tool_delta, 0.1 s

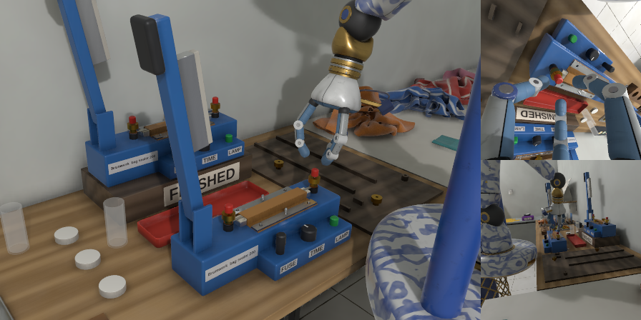R 161 379 829, -22 94 -24, -66 -33 -67, 38, tips 0 -27 147, 23 14 147, -23 13 147. Base. Camera 528, 1 43 90, 100 -3 0

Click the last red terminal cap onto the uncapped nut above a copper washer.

R500507502528500499501t500500500i500499500m500500500 B500500500
